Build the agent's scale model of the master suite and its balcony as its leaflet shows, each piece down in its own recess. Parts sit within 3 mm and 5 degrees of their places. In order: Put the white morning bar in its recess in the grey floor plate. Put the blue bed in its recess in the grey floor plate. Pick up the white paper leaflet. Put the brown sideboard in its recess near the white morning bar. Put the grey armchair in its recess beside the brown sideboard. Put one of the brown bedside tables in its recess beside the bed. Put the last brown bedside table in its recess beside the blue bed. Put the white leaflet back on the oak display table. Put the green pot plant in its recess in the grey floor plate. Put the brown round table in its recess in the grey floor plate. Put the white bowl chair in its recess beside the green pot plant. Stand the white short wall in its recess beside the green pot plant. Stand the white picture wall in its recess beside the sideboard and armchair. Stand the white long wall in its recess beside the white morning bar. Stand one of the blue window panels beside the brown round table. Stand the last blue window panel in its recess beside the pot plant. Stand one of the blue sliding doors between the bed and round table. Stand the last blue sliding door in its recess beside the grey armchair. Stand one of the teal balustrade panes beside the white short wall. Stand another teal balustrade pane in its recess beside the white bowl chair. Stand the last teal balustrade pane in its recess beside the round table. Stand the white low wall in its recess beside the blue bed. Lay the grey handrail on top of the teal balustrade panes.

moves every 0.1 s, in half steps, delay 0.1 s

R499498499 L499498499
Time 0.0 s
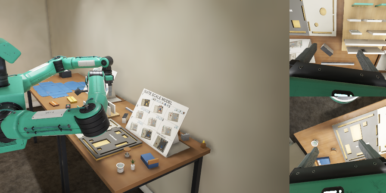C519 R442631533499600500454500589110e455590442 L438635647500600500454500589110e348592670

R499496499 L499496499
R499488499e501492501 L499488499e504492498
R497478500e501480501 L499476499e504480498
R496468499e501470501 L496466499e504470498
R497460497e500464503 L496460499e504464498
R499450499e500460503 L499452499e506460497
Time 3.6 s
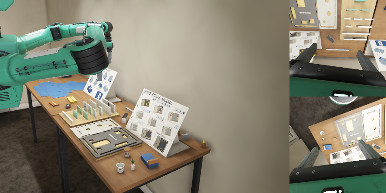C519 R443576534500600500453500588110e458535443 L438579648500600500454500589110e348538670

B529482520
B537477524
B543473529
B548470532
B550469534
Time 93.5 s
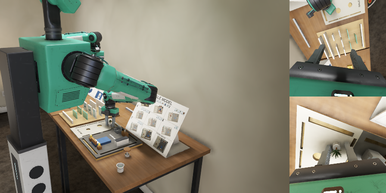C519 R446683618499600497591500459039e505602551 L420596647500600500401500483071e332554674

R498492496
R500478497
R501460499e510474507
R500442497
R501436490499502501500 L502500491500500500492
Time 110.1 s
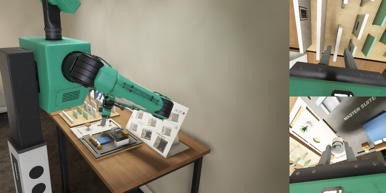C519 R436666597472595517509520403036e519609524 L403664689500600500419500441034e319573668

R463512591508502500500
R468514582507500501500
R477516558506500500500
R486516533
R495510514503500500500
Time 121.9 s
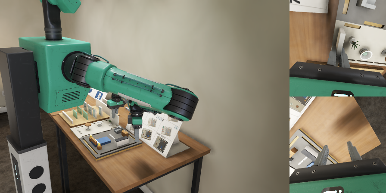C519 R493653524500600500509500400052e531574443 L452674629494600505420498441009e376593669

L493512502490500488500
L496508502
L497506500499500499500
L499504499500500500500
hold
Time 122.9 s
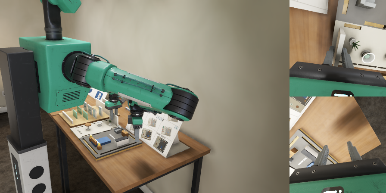C519 R493653524500600500509500400052e531573443 L452676629500600500419500441022e372593669

L497452500
L497416506
L490432537e475458518
L480468574500500500512e461464516
L477486593e454474512
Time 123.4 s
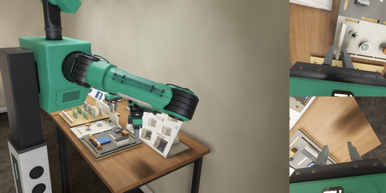C519 R493653524500600500509500400052e531573443 L450662638500600501419500441023e366585673

L478492594e456480509
L480492593e462484506
L480492593e465480506
L478494591
L477496593
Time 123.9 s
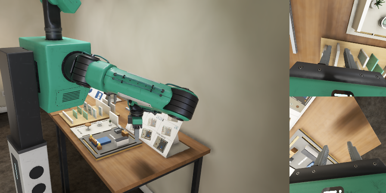C519 R493653524500600500509500400052e531573443 L444660664500600500419500441034e354580675

L477498593
L479506587
L483518569
L489528547
L494520521
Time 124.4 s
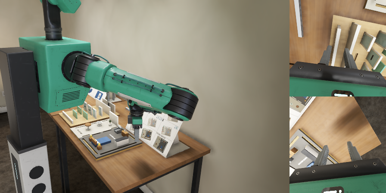C519 R493653524500600500509500400052e531574443 L439664685500600500419500441034e350580675

hold
hold
hold
hold
hold
L501498499
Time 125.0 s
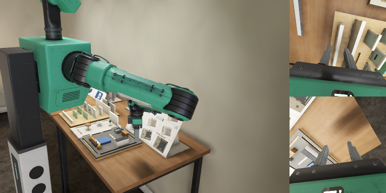C519 R493653524500600500509500400052e531574443 L439665685500600500419500441034e350580674

hold
hold
hold
L498512496
L498528496
L498540496e515512498
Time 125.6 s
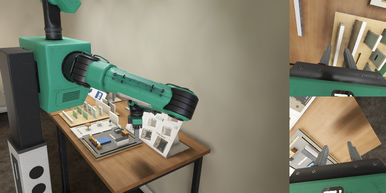C519 R493653524500600500509500400052e531574443 L439666685500600500419500441034e351581674

L499542499500500500490
L500532500
L499522499
L497510500
hold
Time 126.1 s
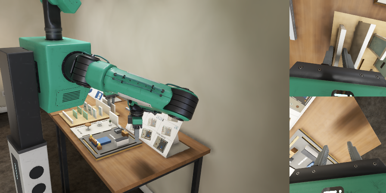C519 R493653524500600500509500400052e531574443 L439676685500600500419500441024e354585674

hold
L499498499500500500476
hold
hold
hold
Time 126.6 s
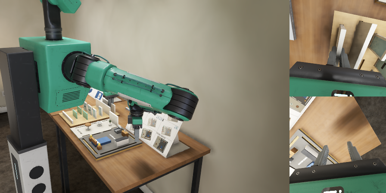C519 R493653524500600500509500400052e531574443 L439676685500600500419500441009e353585673

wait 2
L500474497
L500446494
L504422487500500503500
L510412471499500504500
L522422447499500504500e519474506
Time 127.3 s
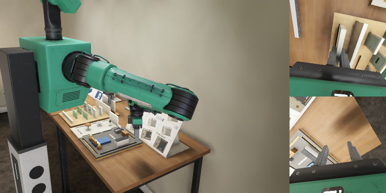C519 R493653524500600500509500400052e531574443 L440664683499600500419499441009e352579675

L534440425500500506500e538478506
L542460411500500506500
L544476405499500504500
L544486402499500504500
L543490401500500506500e573508491
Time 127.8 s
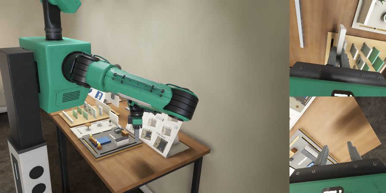C519 R493653524500600500509500400052e531574443 L451652661494600500420495441009e365578675

L541490402499500507500e576506489
L543488403e581508483
L544490402499498504500e578510480
L544490402499500504500e584512474
L543490403499500504500e584514468
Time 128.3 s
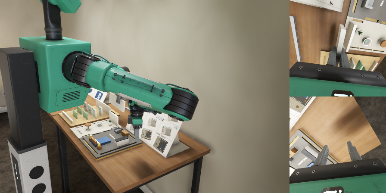C519 R493653524500600500509500400052e531574443 L463650634489599499421490440009e386580670

L543490403499500504500e585510464
L543490403499500504500
L543490403500500506500
L542492405
L542498405500500503500
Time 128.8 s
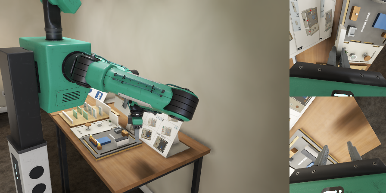C519 R493653524500600500509500400052e531574443 L476647607484599498421486440009e410583658

L539516408499500504500e574516438
L535536415499500504500e565524435
L526556437500500503500e547534443
L516568463500500503500e528538455
L505560483e513532471
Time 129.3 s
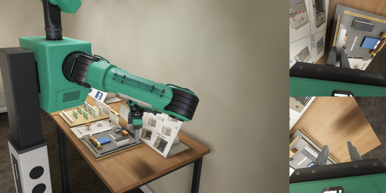C519 R493653524500600500509500400052e531574443 L486657585480598498422482440009e425591643

L500542494499500501500e505522483
L496520499
L497504500
hold
hold
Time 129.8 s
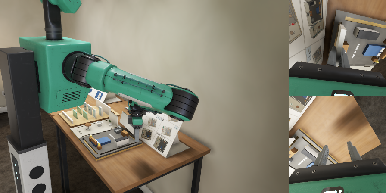C519 R493653524500600500509500400052e531574443 L487665584478598497422481440009e425594641

hold
hold
L496496502
hold
L496498502
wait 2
L496512496
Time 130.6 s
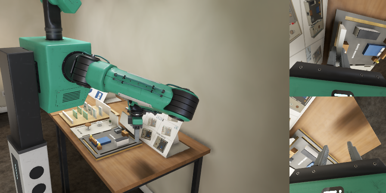C519 R493653524500600500509500400052e531574443 L487665584479598497422481440009e425594641

L494526495500498500500
L496524496
L497516500
L499512501
L497508500
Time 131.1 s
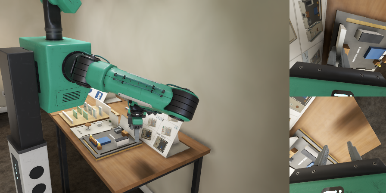C519 R493653524500600500509500400052e531574443 L486671583478598497423481439009e424597639

L500504500
L503500500503500497500
L500500494508502488500
L497502492513504480500
L493504493510502477500
